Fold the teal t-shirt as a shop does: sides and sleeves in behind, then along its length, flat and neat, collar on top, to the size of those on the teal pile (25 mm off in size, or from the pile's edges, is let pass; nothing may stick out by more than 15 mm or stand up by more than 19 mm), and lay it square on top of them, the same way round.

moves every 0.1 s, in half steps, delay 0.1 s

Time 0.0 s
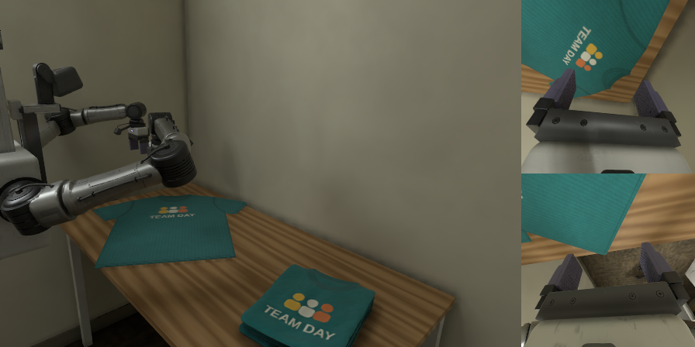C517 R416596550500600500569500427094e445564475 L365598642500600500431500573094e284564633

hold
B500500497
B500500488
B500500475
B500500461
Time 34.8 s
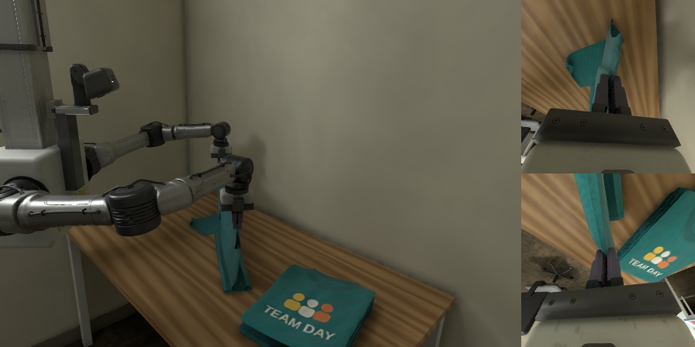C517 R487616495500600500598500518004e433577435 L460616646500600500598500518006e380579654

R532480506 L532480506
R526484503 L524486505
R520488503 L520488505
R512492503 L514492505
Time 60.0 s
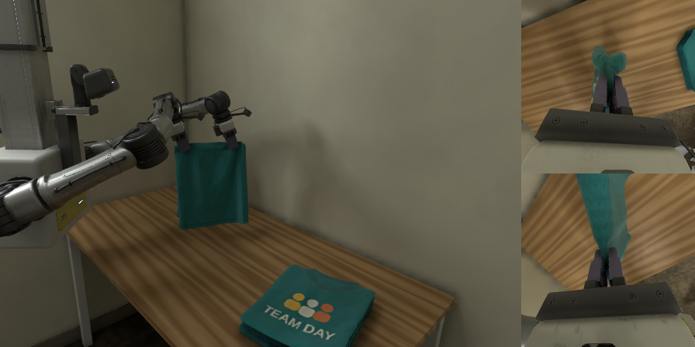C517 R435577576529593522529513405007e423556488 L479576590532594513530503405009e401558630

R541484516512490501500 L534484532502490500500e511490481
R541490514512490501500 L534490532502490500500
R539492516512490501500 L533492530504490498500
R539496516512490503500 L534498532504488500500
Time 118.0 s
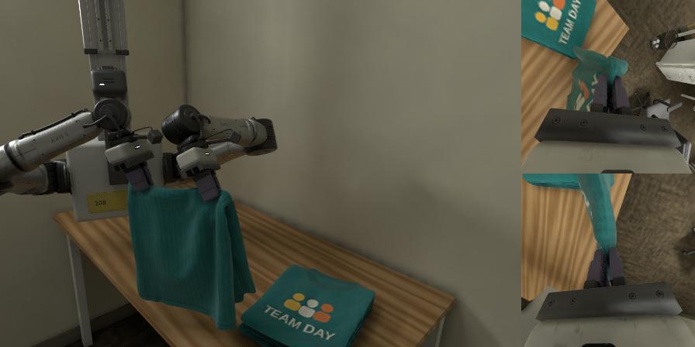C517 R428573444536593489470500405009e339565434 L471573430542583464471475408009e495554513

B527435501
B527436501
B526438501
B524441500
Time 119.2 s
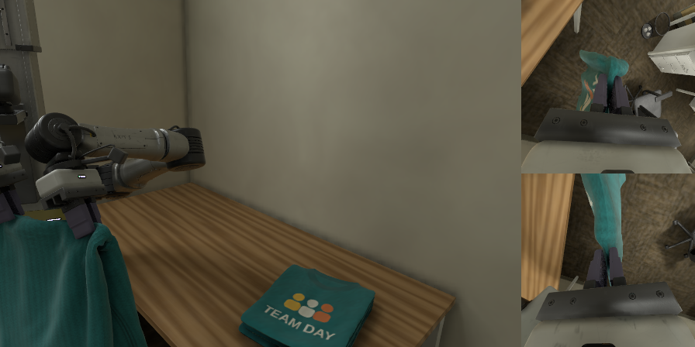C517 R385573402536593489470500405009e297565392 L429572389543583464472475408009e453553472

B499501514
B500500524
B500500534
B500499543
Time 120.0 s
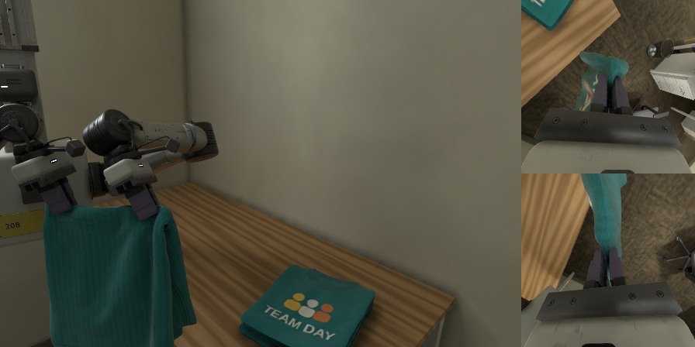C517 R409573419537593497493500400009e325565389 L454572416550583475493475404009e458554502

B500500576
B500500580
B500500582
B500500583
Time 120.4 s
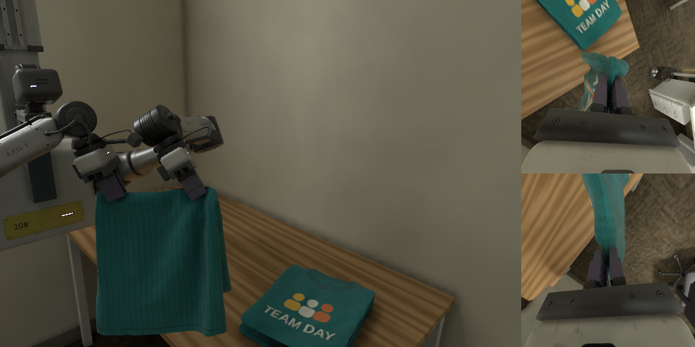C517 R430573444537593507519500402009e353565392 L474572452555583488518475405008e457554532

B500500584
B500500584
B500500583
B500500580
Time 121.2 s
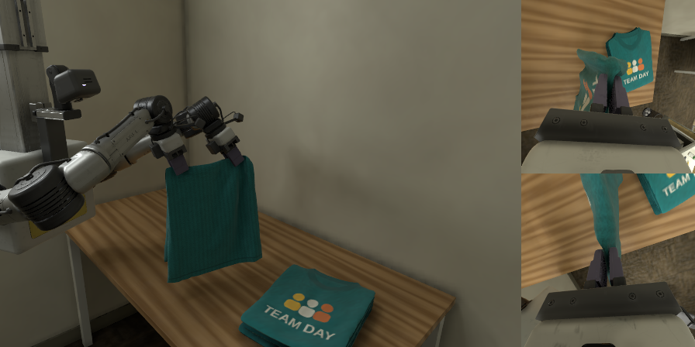C517 R448573495530593522560500420009e402565416 L485572522554583513558475422008e434554588

B500500552
B500500545
B500500536
B500500527
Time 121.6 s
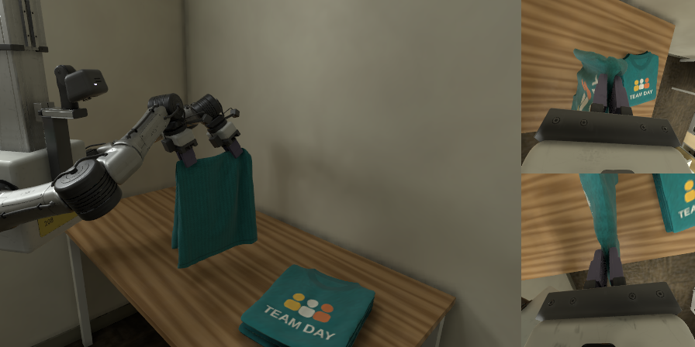C517 R449573511527593526569500428009e414565427 L482572542552583520567475430008e422554602

B500500518
B500500509
hold
hold
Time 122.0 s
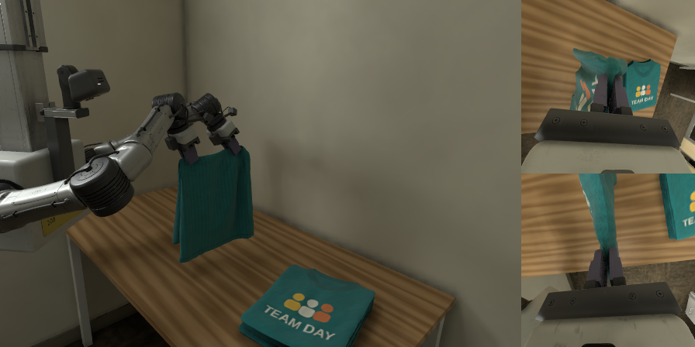C517 R449573514526593527571500429009e417565430 L481572545552583521569475432008e419554605

hold
hold
hold
hold
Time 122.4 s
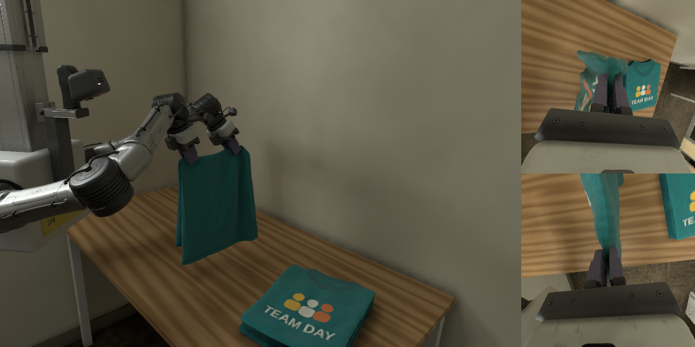C517 R449573513526593527571500429009e417565430 L481572545552583521569475432008e419554605

hold
hold
hold
hold
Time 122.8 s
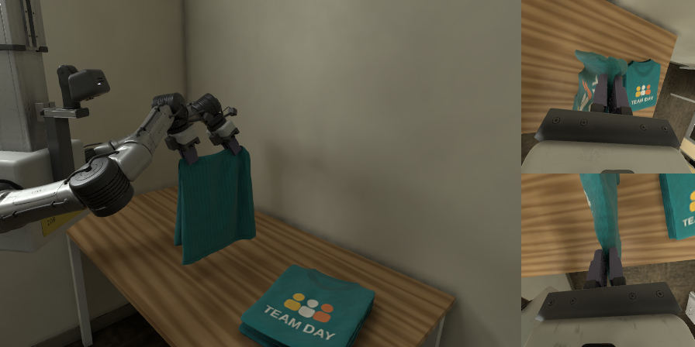C517 R449573513526593527571500429009e417565430 L481572545552583521569475432008e419554605

hold
hold
hold
hold
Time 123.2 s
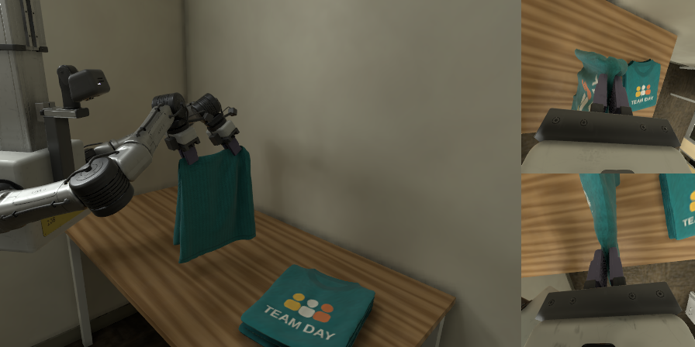C517 R449573513526593527571500429009e417565430 L481572545552583521569475432008e419554605

hold
hold
hold
hold
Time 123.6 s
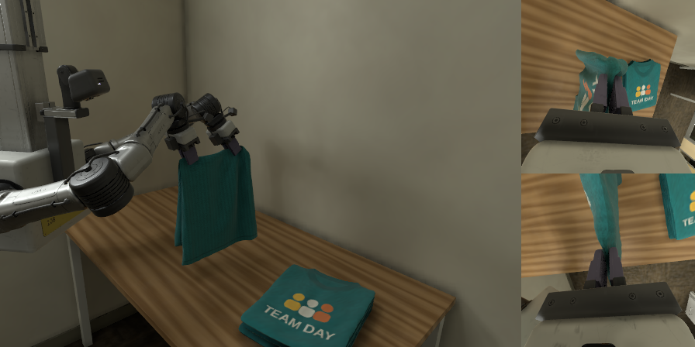C517 R449573513526593527571500429009e417565430 L481572545552583521569475432008e419554605

hold
hold
hold
hold
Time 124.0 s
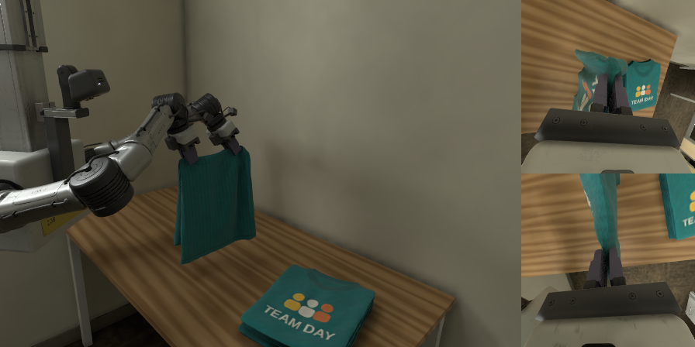C517 R449573513526593527571500429009e417565430 L481572545552583521569475432008e419554605

hold
hold
hold
hold
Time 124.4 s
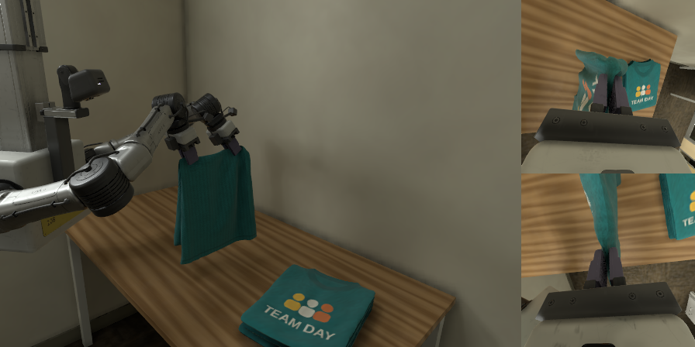C517 R449573513526593527571500429009e417565430 L481572545552583521569475432008e419554605

hold
hold
hold
hold
hold
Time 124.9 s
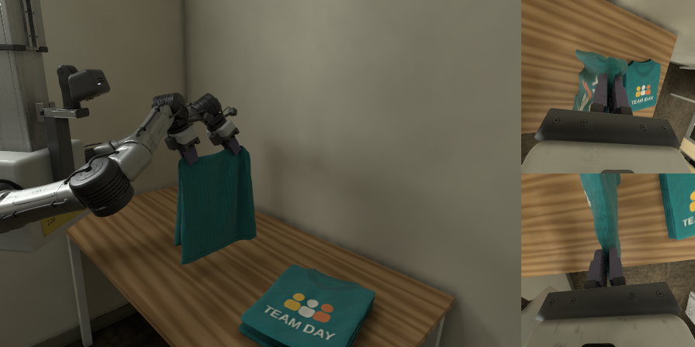C517 R449573513526593527571500429009e417565430 L481572545552583521569475432008e419554605

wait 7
R500500498 L500500498 B500500501
R500500496 L502500494 B500500502
R500500494500502500500 L502500492500502500500 B500500504
R501500490 L503500488 B500500506
R501500488500502500500 L503498484500504500500 B500500507
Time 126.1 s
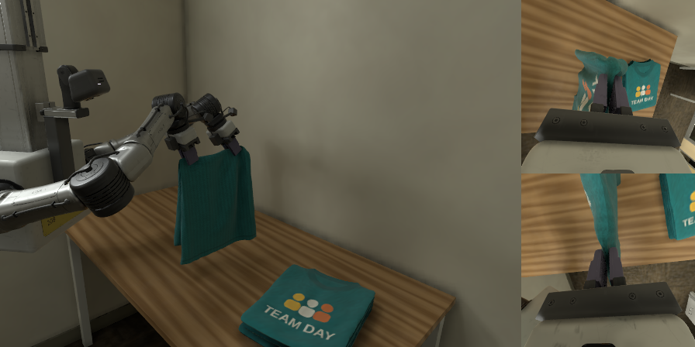C517 R449573513526593527571500429009e418565430 L481573545552583521569475432008e418554605

R501500484500504500500 L505498480500504500500 B500500509
R501498482500504500500 L505500476500504500500 B500500510
R499498480500504500500 L505500474500504500500 B500500512
R499500476500506500500 L506498470500506500500 B500500513
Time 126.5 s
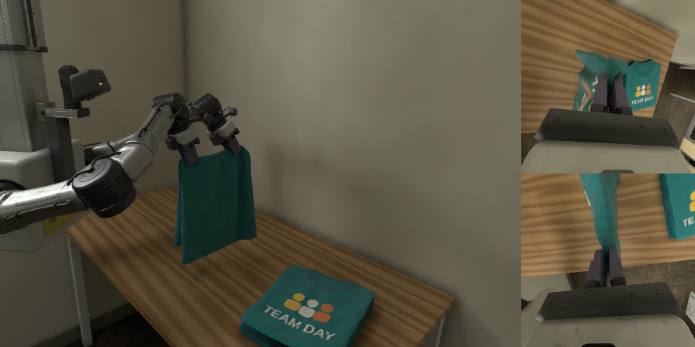C517 R449573513526593527571500429009e420566430 L481573545551583521569475432008e417553604

R501500474500506500500 L508498466500506500500 B500500515
R501500472500506500500 L508500464500506500500 B500500517
R500500470500508500500 L508500462500508500500 B500500518
R500500468500508500500 L508500460500508500500 B500500519
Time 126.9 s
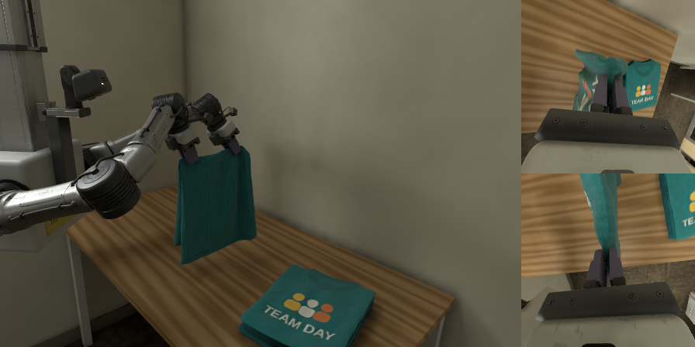C517 R449573513526593527571500429009e422566429 L481572545551583521569475432008e415553603

R500500464500508500500 L508500454500508500500 B500500520
R500500462500508500500 L510500452500508498500 B500500521
R502500462500508500500 L510500452500508498500e510492464 B500500522
R500500462498508502500 L511498450500508500500 B500500523
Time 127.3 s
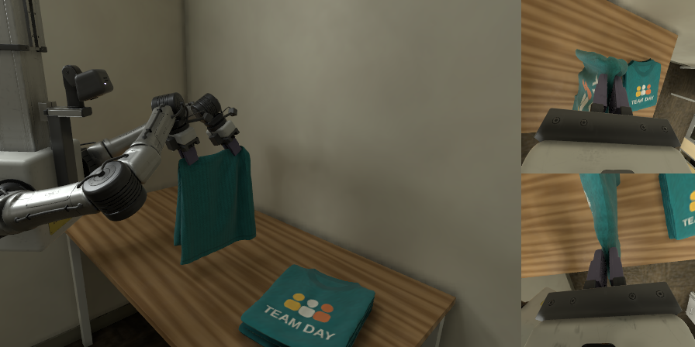C517 R449573513527593527571500429009e426567429 L481573545552583521569475432008e412553601

R500500460498510502500 L511498450500510500500 B500500524
R500500458500510500500 L511500448500510500500 B500500524
R500500458500510500500 L511500446498510500500 B500500524
R500500458500510500500 L511498444498510500500 B500500525
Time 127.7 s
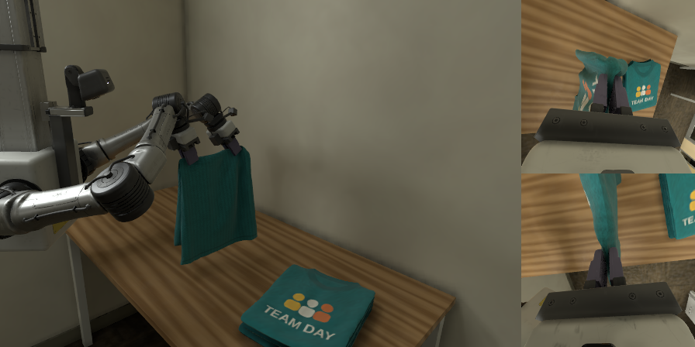C517 R449573513526593526571500429009e430568429 L481572545552583521569475432008e409552599

R500498458500510500500 L511500444500510500500 B500500525
R500498456500510500500e486496459 L511500444500510500500 B500500525
R500500456500510500500 L511500444500510500500 B500500525
R500500456500510500500 L511500444500510500500 B500500526
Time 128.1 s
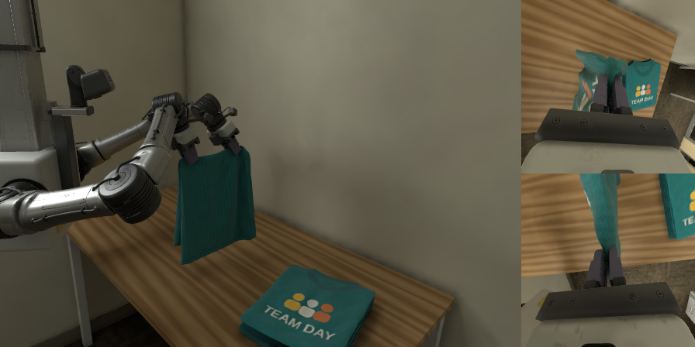C517 R449573513526593526570500429009e434568429 L481572545551583521569475432008e406553596

R500500458500510500500 L511500446500510500500 B500500525
R500498460500510500500 L511498448500510498500e508494460 B500500524
R500500460500508500500 L511498448500510498500 B500500524
R500500460500508500500 L511498450500510500500 B500500524
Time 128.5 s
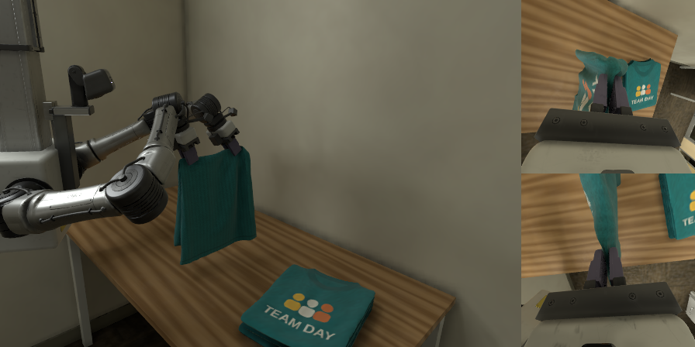C517 R449573513526593526570500429009e438569429 L481572545552583521568474432008e402552593

R502500460500508500500 L510500452500508500500 B500500523
R502498462500508500500 L510500452500508500500 B500500521
R500500464500508500500 L508500454500508500500 B500500520
R500500466500508500500 L508500456500508500500 B500500520
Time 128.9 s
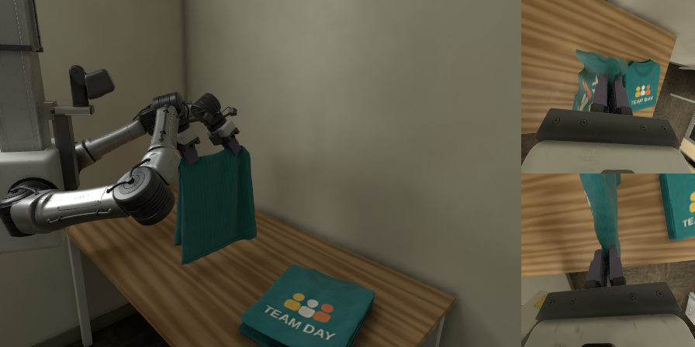C517 R449573513526593527571500430009e441570429 L481572545552583521569475432008e400553590

R500500470500508500500 L508500460500508500500 B500500519
R501500472500508500500 L508500464500506500500 B500500517
R501500474500506500500 L508498466500506500500 B500500516
R501498474498506500500 L508498468500506500500 B500500514
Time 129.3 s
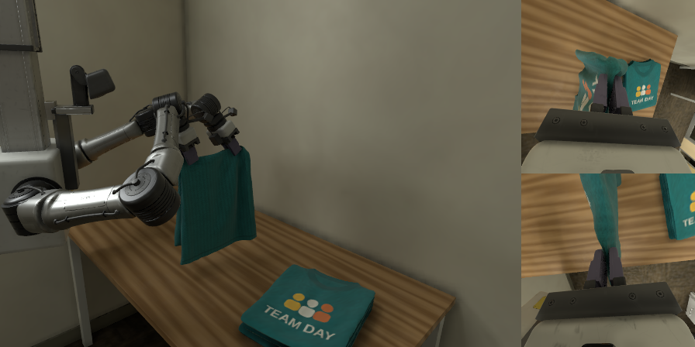C517 R449573513526593527571500429009e443571430 L481573545551583521569475432008e397554587

R499498478 L506500470500506500500 B500500513
R499500480500504500500 L505500476 B500500511
R501500484 L505500480500504500500 B500500510
R501500486500504500500 L505498482 B500500508
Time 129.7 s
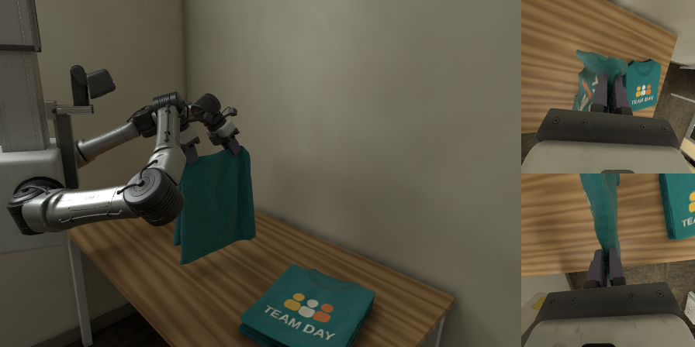C517 R449573513526593526571500429009e445571431 L481573545551583521569475432008e396554585

R501500490 L503498486500502500500 B500500507
R500500492500502500500 L503498490500502498500e498492492 B500500505
L500500494 B500500503
R500500498
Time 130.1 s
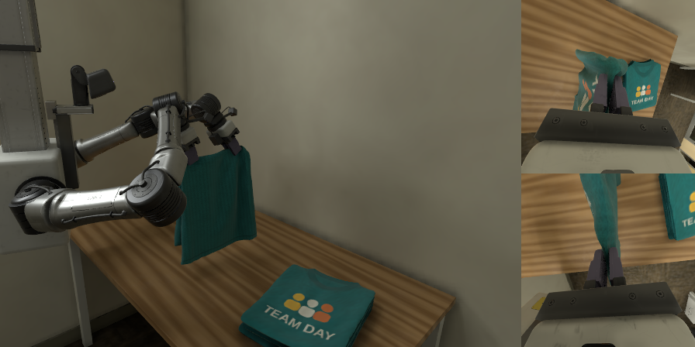C517 R449573514526593526571500429009e446571431 L481572546552583521569474432008e395553584

hold
L502500500
hold
hold
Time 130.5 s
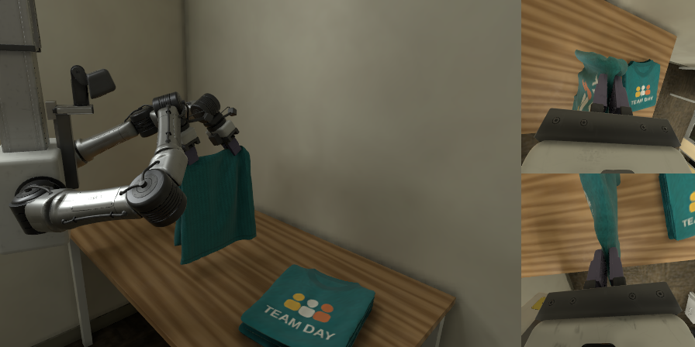C517 R449573514526593526571500430009e446571431 L481572545552583521569474432008e395554584

hold
hold
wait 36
R500502500 L500502500
R500506500e494492492 L500506500
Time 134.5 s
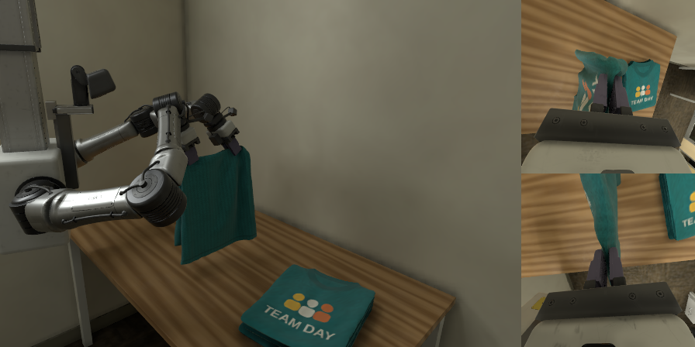C517 R449573514526593526571500430009e446571431 L481572545552583521569474432008e395554584

R500512500e493490488 L500512498
R498516498500502500500e495496488 L500518498500502502500
R498524498e497504488 L500524496
R500530498500502502500 L500530498498502502500
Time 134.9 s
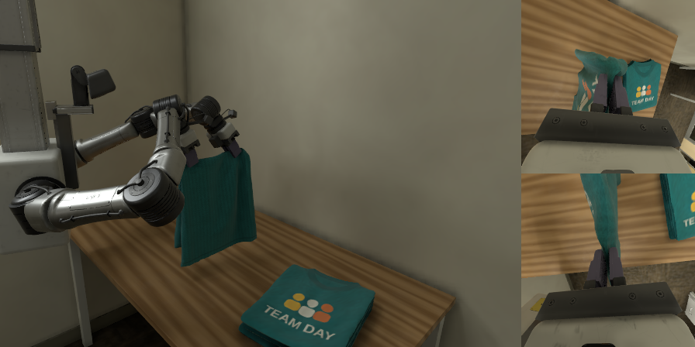C517 R449576513527593526570500429009e445571429 L481576545551583521568475431008e395555585

R498536500498502502500 L498538496498504502500
R496542502 L496544498498504502500
R492544506498502502500 L494544504498504502500
R488544509 L488544509498502504500
